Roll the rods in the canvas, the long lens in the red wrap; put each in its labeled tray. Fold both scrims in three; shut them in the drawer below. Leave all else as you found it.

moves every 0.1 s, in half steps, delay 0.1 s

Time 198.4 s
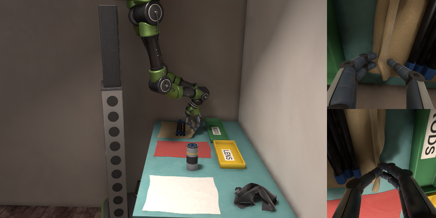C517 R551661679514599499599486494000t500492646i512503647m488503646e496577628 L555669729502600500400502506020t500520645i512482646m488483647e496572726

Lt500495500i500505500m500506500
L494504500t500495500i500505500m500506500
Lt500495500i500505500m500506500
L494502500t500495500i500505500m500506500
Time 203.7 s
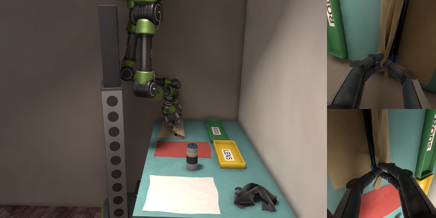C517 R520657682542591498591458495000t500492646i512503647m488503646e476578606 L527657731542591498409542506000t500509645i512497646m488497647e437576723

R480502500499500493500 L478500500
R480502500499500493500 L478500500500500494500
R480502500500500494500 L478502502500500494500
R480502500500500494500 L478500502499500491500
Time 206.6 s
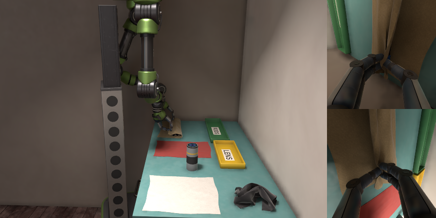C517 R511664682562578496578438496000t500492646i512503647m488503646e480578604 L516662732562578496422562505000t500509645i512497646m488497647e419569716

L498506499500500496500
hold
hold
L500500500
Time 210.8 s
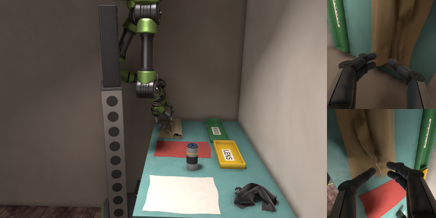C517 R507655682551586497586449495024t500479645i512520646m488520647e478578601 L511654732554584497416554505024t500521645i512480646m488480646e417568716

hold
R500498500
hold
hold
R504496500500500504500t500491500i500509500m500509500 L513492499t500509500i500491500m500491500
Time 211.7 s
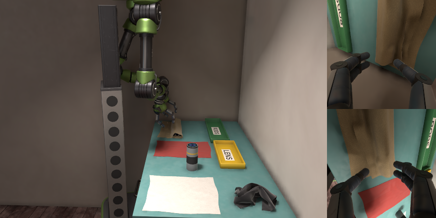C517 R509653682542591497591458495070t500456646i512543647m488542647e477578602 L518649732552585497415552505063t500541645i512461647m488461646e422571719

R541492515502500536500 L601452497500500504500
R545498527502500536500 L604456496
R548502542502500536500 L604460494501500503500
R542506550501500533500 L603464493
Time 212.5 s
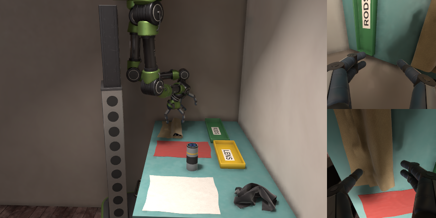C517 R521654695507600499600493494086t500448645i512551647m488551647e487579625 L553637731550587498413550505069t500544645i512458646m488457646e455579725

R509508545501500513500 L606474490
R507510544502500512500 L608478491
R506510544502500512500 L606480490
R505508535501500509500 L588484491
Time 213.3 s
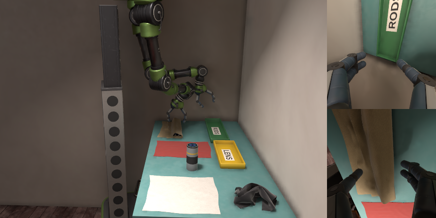C517 R523656707497600500600503494086t500448645i512551647m488551647e495576637 L580632728549587498413550505069t500544645i512458646m488457646e481577726

hold
hold
L500500500
R501502498
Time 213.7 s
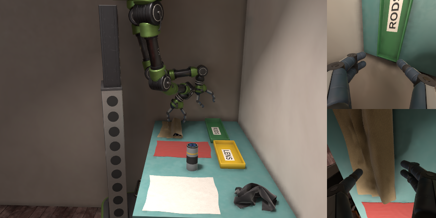C517 R523656707497600500600503494086t500448645i512551647m488551647e495576637 L580632728550587498413550505069t500544645i512458646m488457646e481577726

R498508499
R496520498
R494532498499498497500
R494540498500498496500
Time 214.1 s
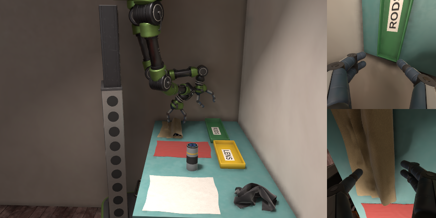C517 R523659706497600500600503494086t500448645i512551647m488551647e496576638 L580632728550587498413550505069t500544645i512458646m488457646e481577726

R494544500500496496500
R494542500
R494532500502498496500
R496522498
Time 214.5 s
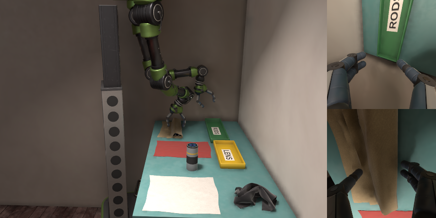C517 R522666707499600500600501496086t500448645i512551647m488551647e497575640 L580632728550587498413550505069t500544645i512458646m488457646e481577726

hold
hold
hold
R499498497
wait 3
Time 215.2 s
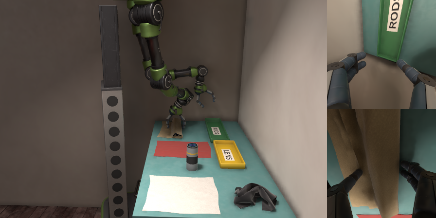C517 R522668706500600500600500496086t500448645i512551647m488551647e497575640 L580632728550587498413550505069t500544645i512458646m488457646e481577726

hold
Rt500505500i500495500m500495500
R500500500
R503500499t500505500
Rt500505500i500495500m500495500
R503498499t500505500i500495500m500495500
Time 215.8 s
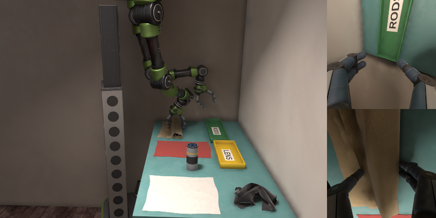C517 R522668706500600500600500496076t500453645i512546647m488546647e497575641 L580632728550587498413550505069t500544645i512458646m488457646e481577726

R503498499t500505500i500495500m500495500
R503498499t500505500i500495500m500495500
R503498499t500505500i500495500m500495500
R503498499t500505500i500495500m500495500
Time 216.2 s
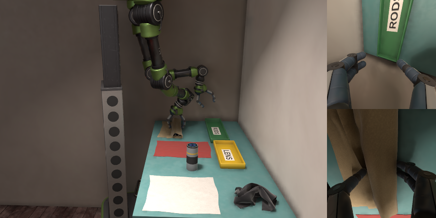C517 R523668706500600500600500496065t500459645i512540647m488541647e497575641 L580632728550587498413550505069t500544645i512458646m488457646e481577726

R503498499t500505500i500495500m500495500
R503498497t500505500i500495500m500495500
R503500497t500505500i500495500m500495500
R503500497t500505500i500495500m500495500
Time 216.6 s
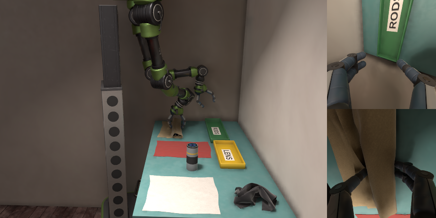C517 R524668706500600500600500496055t500463645i512536647m488536647e498575641 L580632728550587498413550505069t500544645i512458646m488457646e481577726

R503500499t500505500i500495500m500495500
R503500499t500501500i500495500m500495500
R503500499i500494500m500494500
Rt500501500
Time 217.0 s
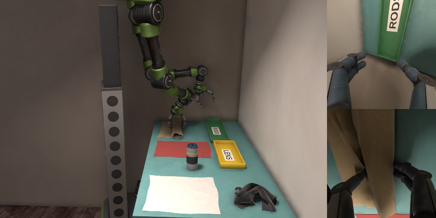C517 R525667706500600500600500496053t500463646i512533647m488533647e498574641 L580632728550587498413550505069t500544645i512458646m488457646e481577726

Rt500501500i500494500m500494500
Rt500500499i500494499m500494499
Ri500493499m500494499
Rt500501500m500494499
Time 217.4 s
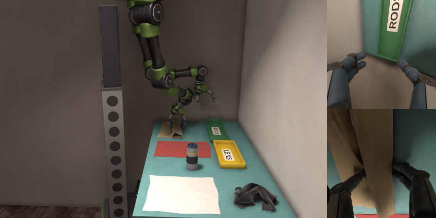C517 R525667706500600500600500496053t500460645i512530647m488529647e498574641 L580632728550587498413550505069t500544645i512458646m488457646e481577726

Rt500500501i500494500m500494500
Ri500494500
Rt500501500i500494500m500494500
Rt500500499i500493499m500494499
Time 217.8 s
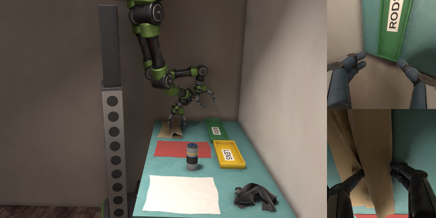C517 R525667706500600500600500496053t500456646i512526647m488526647e498574641 L580632728550587498413550505069t500544645i512458646m488457646e481577726

Rt500499499i500493499m500493499
Ri500493499m500493499
Ri500493499
Rt500501501m500494500
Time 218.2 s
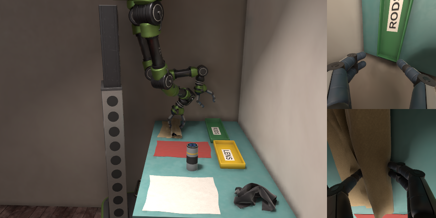C517 R525667706500600500600500496053t500452645i512521647m488521647e498574641 L580632728550587498413550505069t500544645i512458646m488457646e481577726

Ri500494500
Rt500501501i500494500m500494500
Rt500501500i500493499m500493499
Rt500501500i500492499m500493499
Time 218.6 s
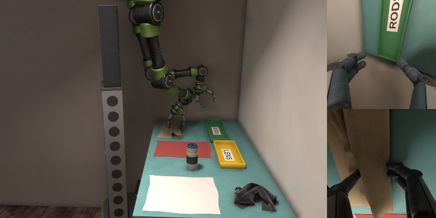C517 R525667706500600500600501496052t500449646i512518648m488518648e498574641 L580632728550587498413550505069t500544645i512458646m488457646e481577726

Rt500501500m500493499
Rt500501500i500493499m500493499
Ri500492499m500493499
Rt500502501m500493499
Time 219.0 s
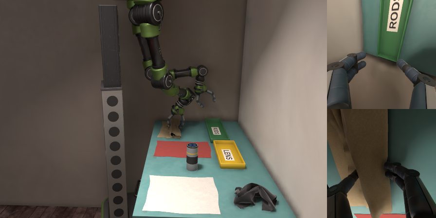C517 R525667706499600500600501496052t500445645i512513648m488513647e498574641 L580632728550587498413550505069t500544645i512458646m488457646e481577726

Ri500492499m500493499
Rt500503501i500492499m500493499
Rt500502501i500492499m500493499
Rt500502501i500497499m500492499
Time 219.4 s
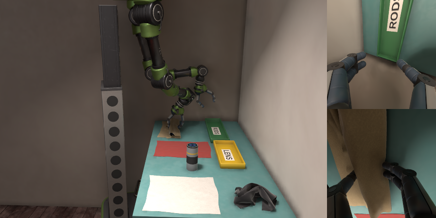C517 R525667706499600500600501496051t500441645i512509648m488509648e498574641 L580632728550587498413550505069t500544645i512458646m488457646e481577726

Rt500502501m500492499
Ri500496498m500497498
Rt500510501i500492497m500493496
hold
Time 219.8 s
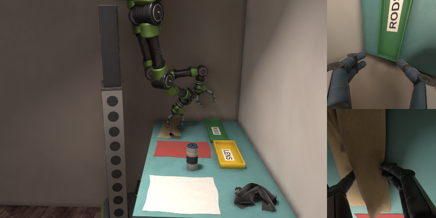C517 R525667706499600500600501496051t500439645i512507647m488507648e498574642 L580632728550587498413550505069t500544645i512458646m488457646e481577726

hold
Rt500509501m500495498
hold
hold
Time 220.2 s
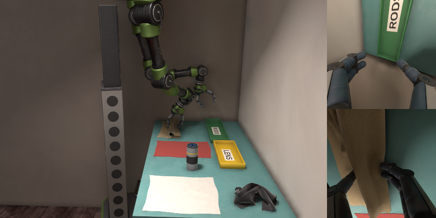C517 R525667707499600500600501496047t500440645i512505647m488505646e498574641 L580632728550587498413550505069t500544645i512458646m488457646e481577726

hold
hold
Rt500509501i500495498m500496498
Rt500510502i500494498m500495499
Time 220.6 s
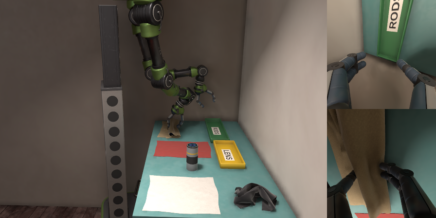C517 R525667707499600500600501496046t500441645i512503646m488504646e498574642 L580632728550587498413550505069t500544645i512458646m488457646e481577726

Rt500511502m500494499
Rt500512502i500493498m500494498
Rt500510501i500495498m500496498
Rt500509501
